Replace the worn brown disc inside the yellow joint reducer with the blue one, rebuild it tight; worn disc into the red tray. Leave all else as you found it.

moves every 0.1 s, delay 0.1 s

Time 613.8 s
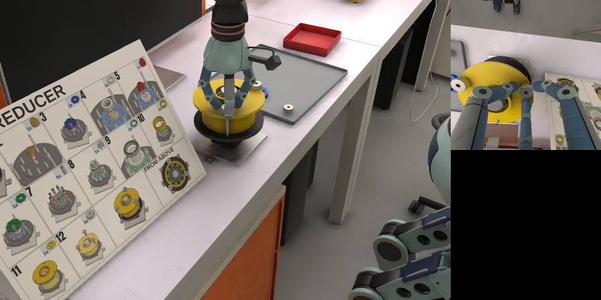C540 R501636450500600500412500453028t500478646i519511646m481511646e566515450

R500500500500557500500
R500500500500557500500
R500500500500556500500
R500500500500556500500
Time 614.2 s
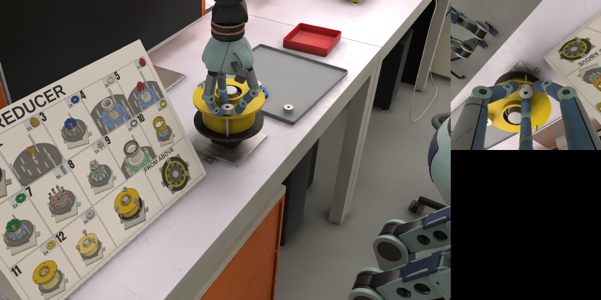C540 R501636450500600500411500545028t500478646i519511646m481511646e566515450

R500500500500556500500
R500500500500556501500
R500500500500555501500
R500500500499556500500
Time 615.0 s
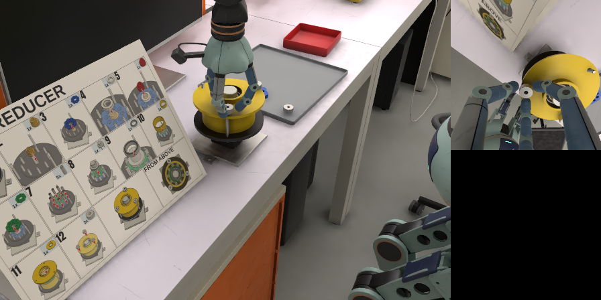C540 R501636450500600500543500590028t500478646i519511646m481511646e566515450

R500500500500517500500
hold
hold
Rt500503500i496498500m504498500
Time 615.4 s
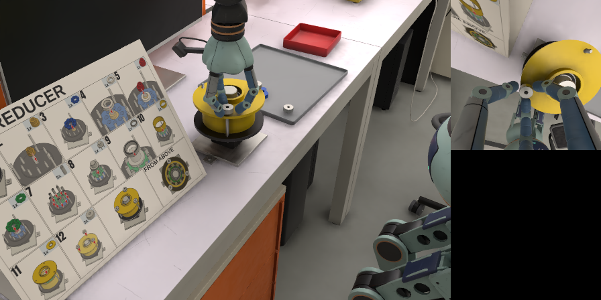C540 R501636450500600500562500579028t500478646i519511646m481511646e566515450

R500500500500499500500
R500500500500495500500t500503500i496498500m504498500
R500500500500490500500t500503501i501500500m504497500
R500500500500481500500t500503501i501500500m500499500
R500500500500471500500t500499500i498498499m501499499
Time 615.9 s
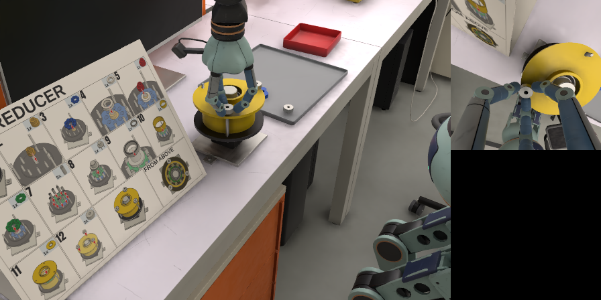C540 R501636450500600500555500583022t500481646i517510647m484509647e566515450

R500500500500459500500t500504497i491495496m507497496
R500500501500450500500t500509495i486492493m514494493
R500499500500445500500t500512494i483490490m517491490
R499499500500444500500i484490491m517493491
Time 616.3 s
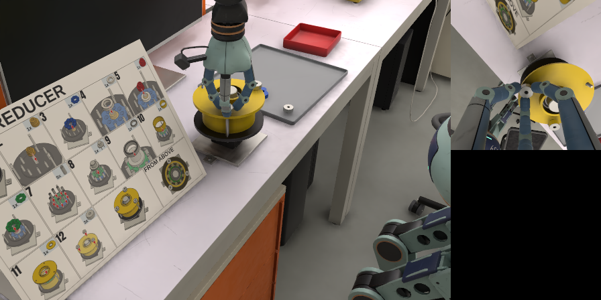C540 R501636450500600500501500600019t500482646i515509646m484507646e566515450

R499499500500444500500
R500498500500444500500
R500498500500444500500
R500499500500444500500
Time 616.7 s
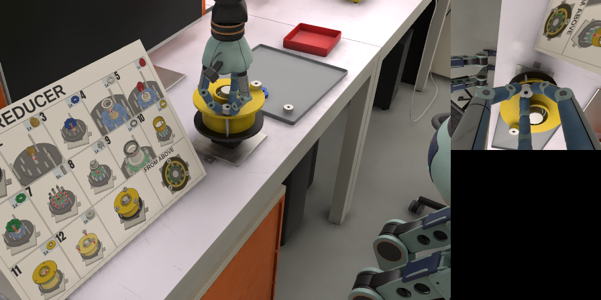C540 R501636450500600500426500567018t500483645i515510646m484506646e566515450

R500498500500444500500
R500498499500445500500
R500498499500444500500
R500498499500444500500i485489491m518495491
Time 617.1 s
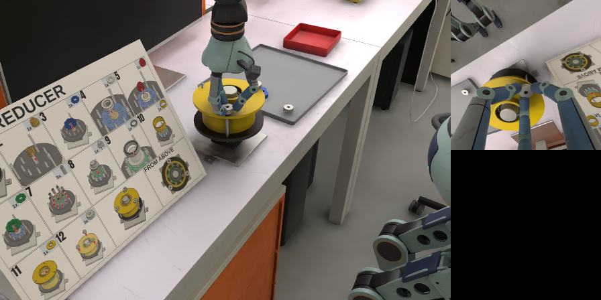C540 R501636450500600500401500490018t500483645i514510646m484506646e566515450

R500498500500443500500
R500498500500444500500
R500498499500444500500
R501498499500444500500
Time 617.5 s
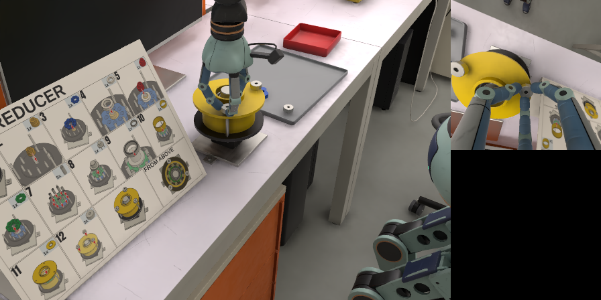C540 R501636450500600499441500419018t500483645i515509646m485506646e566515450

R501498500501445500500
R501498500501444500500
R501497500500443500500
R501497500500444500500
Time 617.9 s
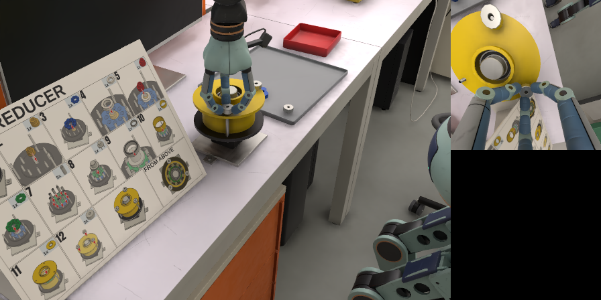C540 R501636450500600500521500402018t500483645i515509646m485506646e566515450

R501497500500444500500
R501498500500446500500
R500500500500455500500
R500501500500469500500
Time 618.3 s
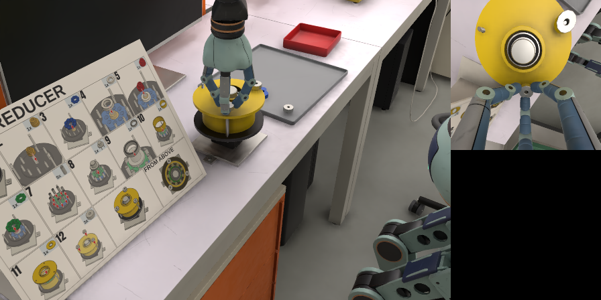C540 R501635450500600500587500450018t500483645i516508646m486507645e566514450

R500501500500483500500
hold
hold
R502486502500502500500
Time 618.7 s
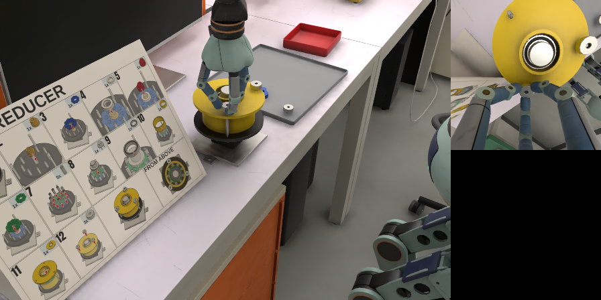C540 R501635450500600500597500478018t500483645i516508646m486507645e566515450

R505475506500506500500
R513478517500515500500t500510496i483491491m516495492
R521488528500525500500
R529496539500535500500
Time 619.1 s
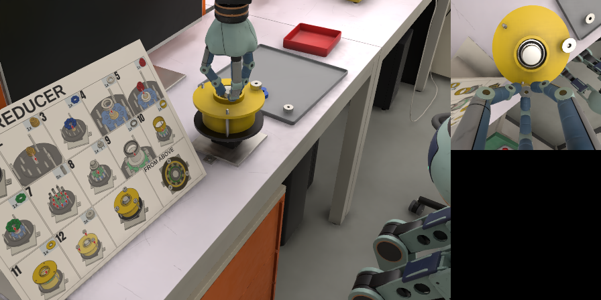C540 R504628453500600500594500467018t500483645i516508646m486507645e571510451

R534500546500542500500
R536502547500543499500
R535503546500542499500
R530509540500537499500
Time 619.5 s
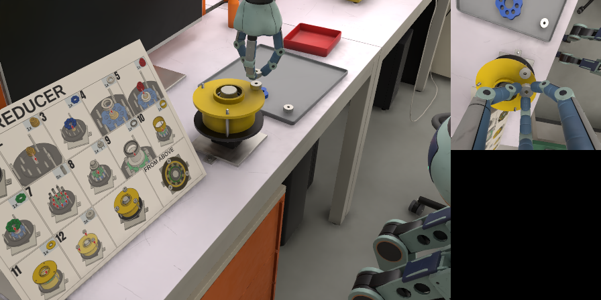C540 R517627472499600499561500421018t500483646i516509646m486507645e580506457

R524516533501530500500i482492490m515494492
R523529531501529499500
R524538532500529499500
R525543533500530500500
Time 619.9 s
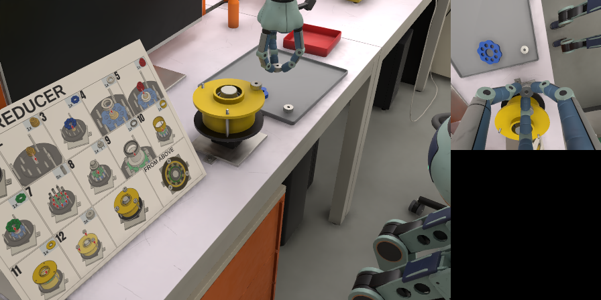C540 R529634488500600500514500401018t500483646i516509646m486507645e581506464

R525543533501530500500
R521538528501526500500
R517534522501520500500
R510531513501512500500
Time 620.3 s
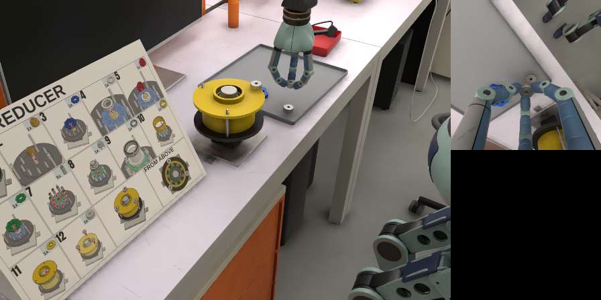C540 R539652501500600499471499404018t500483645i516509646m486507645e576515476

R504528505
R500521501500501500500
R500514500
R500508500
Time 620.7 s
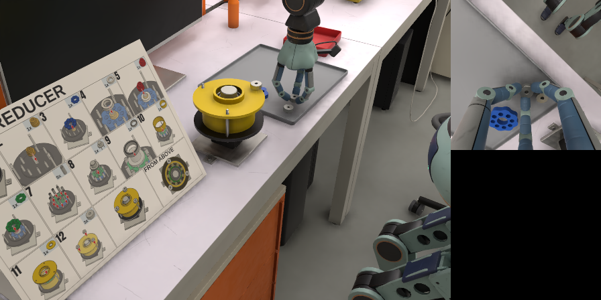C540 R542664505500600499461499408018t500483645i516509646m486507645e571523482

hold
hold
Rt500507497i486493493m512496495
Rt500502499i495498498m504498498
Rt500499500i501500500m499500500
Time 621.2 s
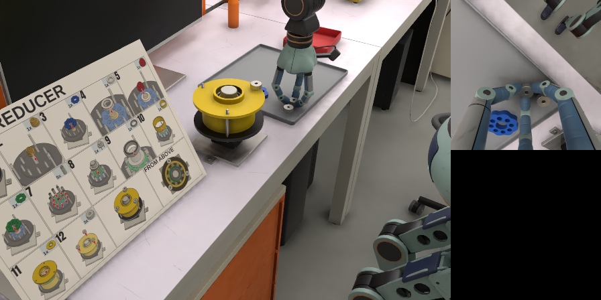C540 R542666505500600499461499408018t500483645i516509646m486507646e570524483

Rt500497500i503501500m497502500
Rt500495500i504502500m496503500
Rt500493500i505503500m494504500
Rt500495501
Ri502501500m497503501
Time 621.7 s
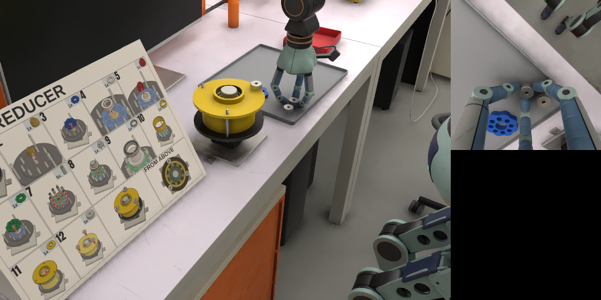C540 R542666505500600499461499408028t500478646i520511646m481510646e570524483

hold
hold
R500486499500501500500t500502499i497498499m503499499
R499474498500505500500t500507498i492495497m508495497
